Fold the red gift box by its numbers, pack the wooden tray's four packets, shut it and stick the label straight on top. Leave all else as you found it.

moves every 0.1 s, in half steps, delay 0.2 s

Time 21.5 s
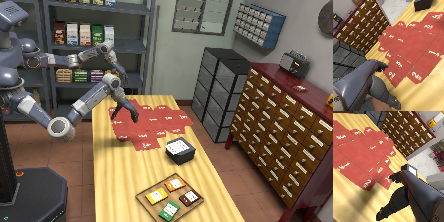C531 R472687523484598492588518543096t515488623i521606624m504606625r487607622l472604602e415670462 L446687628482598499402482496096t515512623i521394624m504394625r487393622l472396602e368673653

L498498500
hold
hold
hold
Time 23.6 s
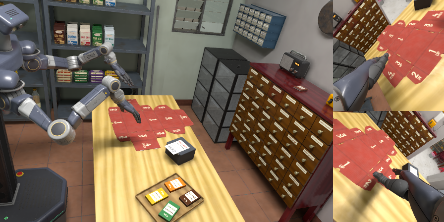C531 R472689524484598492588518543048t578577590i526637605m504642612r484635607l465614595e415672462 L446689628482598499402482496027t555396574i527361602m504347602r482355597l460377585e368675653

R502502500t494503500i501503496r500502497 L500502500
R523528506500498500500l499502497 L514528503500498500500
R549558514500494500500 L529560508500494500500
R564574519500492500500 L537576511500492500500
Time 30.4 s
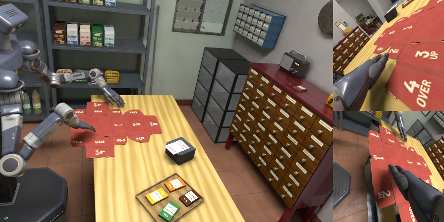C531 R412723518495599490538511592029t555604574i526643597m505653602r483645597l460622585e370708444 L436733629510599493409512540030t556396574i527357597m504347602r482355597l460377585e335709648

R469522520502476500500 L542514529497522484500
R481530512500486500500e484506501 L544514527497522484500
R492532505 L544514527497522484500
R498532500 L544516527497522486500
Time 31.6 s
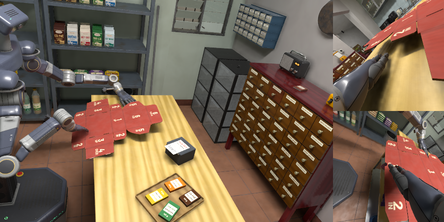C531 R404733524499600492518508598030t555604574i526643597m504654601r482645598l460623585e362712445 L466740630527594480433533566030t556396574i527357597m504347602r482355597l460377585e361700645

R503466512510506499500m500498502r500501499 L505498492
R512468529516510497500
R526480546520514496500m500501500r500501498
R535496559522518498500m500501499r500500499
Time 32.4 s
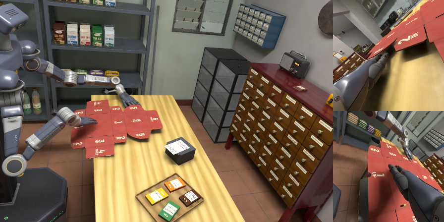C531 R414728540501599513534488593029t555604574i526643597m504653602r483645597l460623585e365717453 L470740626528594480433534566030t556396574i527357597m504347602r482355597l460377585e365699642

R507540513
R502540502
R500538498r500501500
R498528498m500499502r500501500 Li501499500
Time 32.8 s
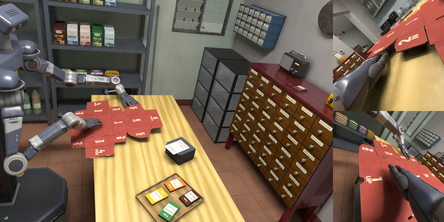C531 R418736547502598520539481590030t555604574i526643597m505654601r483645597l460623585e362722460 L470740626528594480433534566029t556396574i526357597m504347602r482355597l460377585e365699642

Rm499498503r499499502
Rr499496505
Ri500498503m499495506 Li501499498
Ri500497504m499495507r499495506 Li501499499
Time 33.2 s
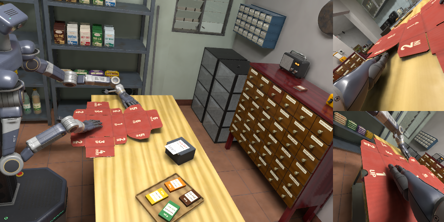C531 R418739547504597522539478589032t555604574i527645595m505658597r483648594l460623585e357723460 L470740626528594480433534566030t556396574i527356597m504347602r482355597l460377585e365699642

Rm499494507r499495506 L498492500498502500500i501499498
Rm499494508r499495506 L500462500492512501500
Rm499494507r499495506 L500432500486522499500i500500499
Ri501498503m499494507r499494506 L492416497486524497500t498499500
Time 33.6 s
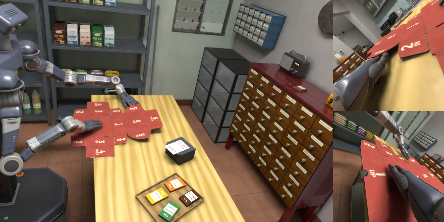C531 R418739547505597523539477589032t555604574i526645596m505657598r482647595l460623585e357723460 L470739625527594479434535566030t556396574i527357597m504347602r482355597l460377585e365698642

Rm499493508 L479416494488522495500
Ri501499501m499492508 L467422493492522497500t500499500i500497496
Ri501499501m499494507r499495506 L457428491496522498500e492480523
Ri500498502m499492508r500495506 L447434488496522502500i501496494e486484525
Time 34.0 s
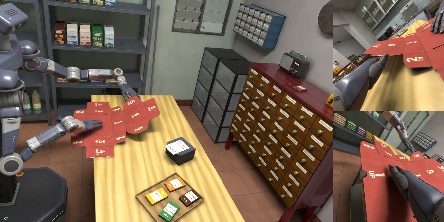C531 R418738548505597524539476589030t555604574i527643597m505655600r482646596l460623585e357723460 L467722624525590466447543573027t554396574i526360601m504347602r482355597l460377585e370691643

Ri500499500m499494506 L439442487496524506500i502495493
Rm499492507r500495505 L431452483495524510500i502495492
Ri501500499m499494505 L424462480493522517500i503495492
Ri501500498m499494505 L418478478493522519500i503495492
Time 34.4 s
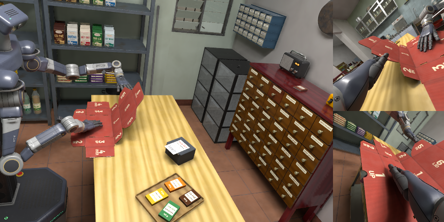C531 R418738548505597524539476589029t555604574i527642599m504654602r482645598l460623585e357723460 L455708622516590460459543580027t556396574i525360601m504347602r482355597l460377585e367688648

Ri501501498m499495504 L416490476491520519500i503496492e471516512
Ri501501497m499497502 L412506475491514519500i503496491e457530511
Ri501501496m499498501 L408520475493508519500i504496492e444544504
Ri501502495m499498501r500496504 L408534477493504519500e440552497
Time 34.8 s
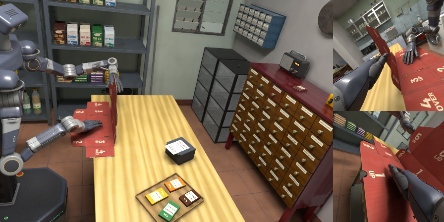C531 R418738548505597524539476589029t555604574i527642599m504654602r482644598l460623585e357723460 L436704617498589454465542584029t556396574i525357597m504347602r482355597l460377585e361691651

Ri501502495m499499499 L412544479495502518500e437554491
Ri500501498m499499499 L422554480497502514500i503500500e438554483
Ri499498503m499500498 L438552483499502508500i502502502e446544480
Ri499498503m500500498 L490512497500500500500i500502504
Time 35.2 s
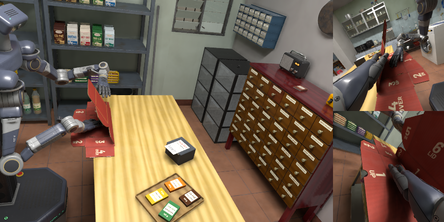C531 R418738548505597524539476589031t555604574i528644594m504656600r482646596l460623585e357723460 L416712612485586451461541583031t555396574i528352589m504347602r482355597l460377585e347702651

Ri499498504m500500497 L541466513502500494500i499503505
Ri500499502m500501497 L570448525503502492500i498503505
Ri500499502m500501496 L575454530505500488500i498503504
Rm500500498 L573462536505498484500i499502503
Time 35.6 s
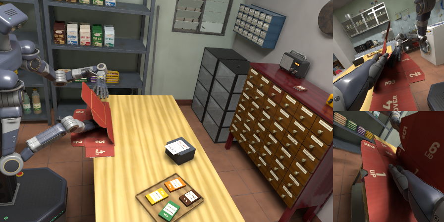C531 R418739547505597523539477589032t555604574i527644596m504657597r482647595l460623585e357723460 L417712613486586451462541583031t555396574i529354592m504347602r482355597l460377585e344704650

Rm500498502 L572470543505496482500i499502503e551444510
Ri499498503m500497505 L570480551507492483500
R496508496m500497505r500493508 L559492560509490483500i500501502
R496498496492500505500m500498505 L507504568513492481500
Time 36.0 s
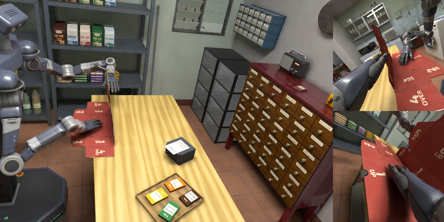C531 R418739547505597523539477589032t555604574i527645595m504657596r482647594l460623585e357723460 L434705621496588453465543584029t555396574i527356596m504347602r482355597l460377585e358692652

R496486498m501497504r500493509 L453512572519494481500
R494474496i499498502r500493509 L420516554521498488500e420526528
R491468493496502502500i499500500m500497504r500494507 L408516525524502496500e417528520
R493468483500502500500i500501499m500500501r500499501 L407516491524504502500e427532510
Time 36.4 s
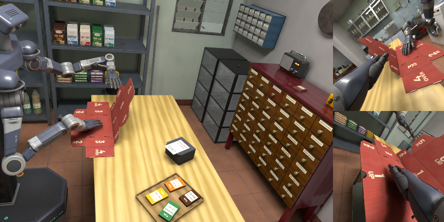C531 R418736547504598521539479590030t555604574i527643598m504654601r482643600l460623585e359723460 L433706637510593464466538586029t555396574i527357597m504347602r482355597l460377585e355689655

R496470472502500498500r500503497 L419514462523506506500e442530500
R495474462504498496500r500503496 L459512433521504508500e475520494
R495478458506496496500r500503496 L497512412519504509500e511508491
R497480456506496496500r500503496 L520510402515504507500e535502489
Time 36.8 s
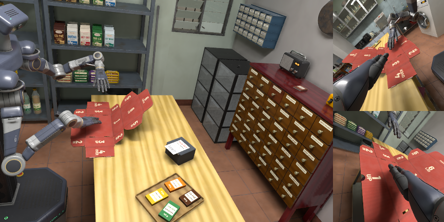C531 R417730543505598521539479589030t555604574i526644597m505654602r482642602l460623585e361722458 L415710634508598480468521592029t555396574i527357597m504347602r482355597l460377585e339696658

R497480456504498496500 L528510400512502505500e547496486
R495480456504498496500 L530508399512502505500e553492486
R493480456506498496500 L530508401514502503500e561488481
R495480456506498494500 L530508401514502503500e566484477
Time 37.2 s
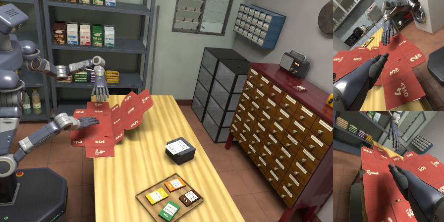C531 R416725534508597525537474589030t555604574i526644597m505654602r482644598l460623585e354720454 L420713613502600492469508595029t555396574i527357597m504347602r482355597l460377585e344697656

R495482460504496494500 L529506407512502503500e566482475
R496490474502498498500 L518504442e541490483
hold
L498500502
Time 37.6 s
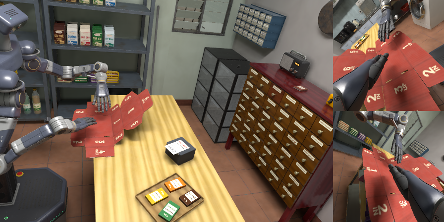C531 R416721526511595528534469589030t555604574i526644597m505654602r482645598l460623585e347718451 L426714595499600502470498595029t555396574i527357597m504347602r482355597l460377585e359693651

hold
hold
hold
hold
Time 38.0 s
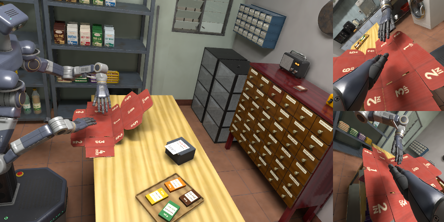C531 R415721525511595529534469589030t555604574i526644597m505654602r482645598l460623585e347718451 L426715593499600502470498595029t555396574i527357597m504347602r482355597l460377585e360693650

R498500498
hold
hold
hold
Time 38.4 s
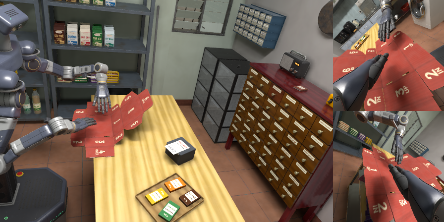C531 R415721525511595529534469589030t555604574i526644597m505654602r482645598l460623585e347718451 L427715593499600502470498595029t555396574i527357597m504347602r482355597l460377585e360693650

R500494500e502490494 L498494500
R498480500e502476494 L498480500e502480500
R498466500e500466498 L498466500e502466500
R498460500e500460502 L498460498e502458498
R498464500e500464502 L498464498e502462498
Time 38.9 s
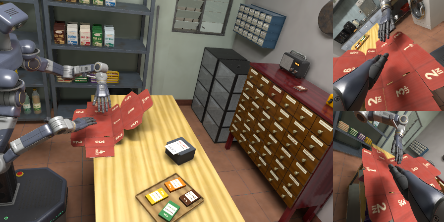C531 R416719525511595528534470589030t555604574i526644597m505654602r482645598l460623585e347715450 L427713593499600502470498595029t555396574i527357597m504347602r482355597l460377585e360691650

R498478500e500478500 L498478500e502478498
hold
hold
hold
